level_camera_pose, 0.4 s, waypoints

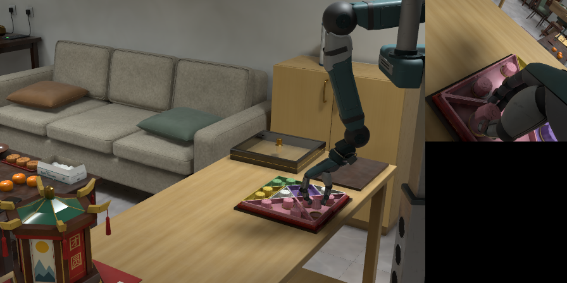R 332 771 1657, 1 98 -20, -96 6 26, 25, tips 16 26 125, 21 66 125, 4 67 125. Base. Camera 834, 0 33 94, 100 -1 0
R583693664501598480404506526025t500500500i500500500m500500500 B500500500

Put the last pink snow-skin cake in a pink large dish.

R583698665500598480404506527024t500501500
